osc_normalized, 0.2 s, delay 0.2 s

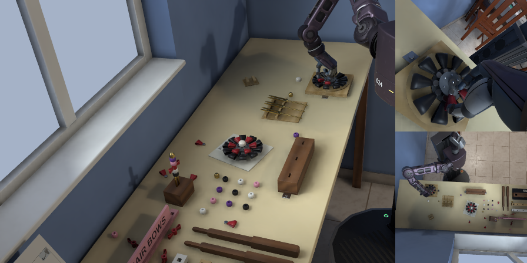R 98 -410 47, 13 -11 -99, -78 61 -17, 20, tips 13 14 105, 13 55 102, 6 36 63, -8 34 55, -18 33 50. Base. Camera 946 1152 1021, -16 -82 -55, -95 28 -13

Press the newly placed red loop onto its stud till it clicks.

[0.000, 0.000, 0.000, 0.000, -0.003, 0.005, 0.42, -0.001, 0.008, 0.000, 0.000, 0.022, 0.000, 0.000, 0.000, 0.000, 0.000, 0.000, 0.000, 0.000, 0.000, 0.000, 0.000, 0.000, 0.000]
